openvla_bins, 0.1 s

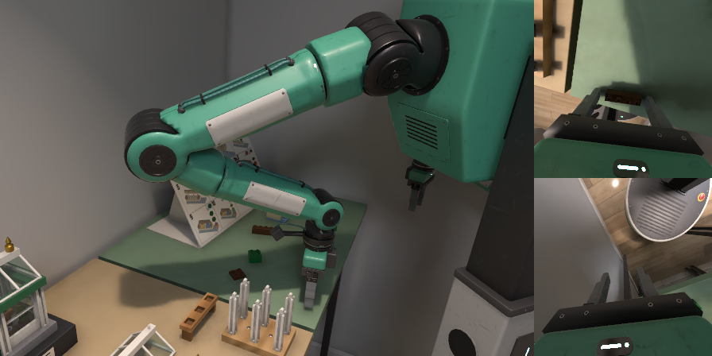R 463 82 1268, -7 93 37, -61 26 -75, 50. L 102 258 938, -7 92 38, 21 -36 91, 82. Base. Camera 608, 7 -92 -38

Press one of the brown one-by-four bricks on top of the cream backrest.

128 128 128 128 128 128 115 128 128 128 128 128 128 190 128 128 128
